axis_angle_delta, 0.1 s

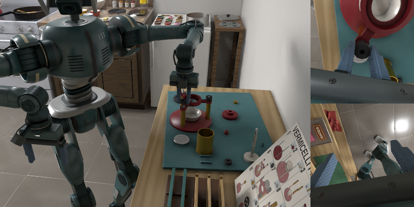R 404 -312 1014, 0 -1 -100, -72 -69 1, 96. L 388 267 1002, 1 0 -100, 80 59 1, 25. Base. Camera 1151 -480 1608, -68 53 -50, 62 78 -1

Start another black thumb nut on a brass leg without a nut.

right position: 0.0 0.0 0.0
left position: 0.0 0.0 -1.1; gripper: 0.0
base: 0.0 0.0 0.0
